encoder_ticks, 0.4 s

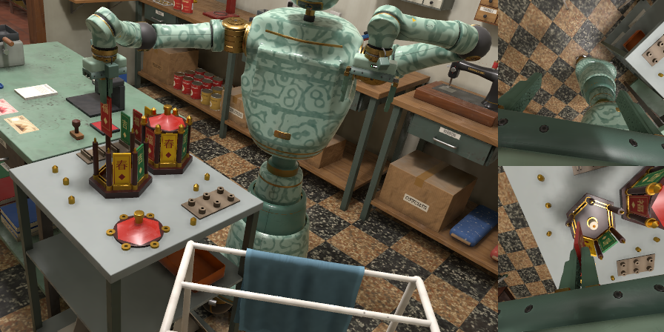R joints 84 59 -58 76 135 -144 7, 504 -465 294, -1 0 -100, -89 45 1, 4. L joints 147 54 -114 120 162 -114 99, 354 240 408, 1 1 -100, 0 -100 -1, 110. Torso joints 369. Base. Camera 1612 238 852, -85 -20 -50, -30 95 13
3004,2725,1393,2914,3587,411,2123,4,3724,2658,756,3412,3892,748,3171,110,369,0,0,2048

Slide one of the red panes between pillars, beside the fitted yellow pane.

2844,2673,1467,2887,3375,588,1985,0,3724,2658,756,3412,3893,748,3171,110,369,0,0,2048
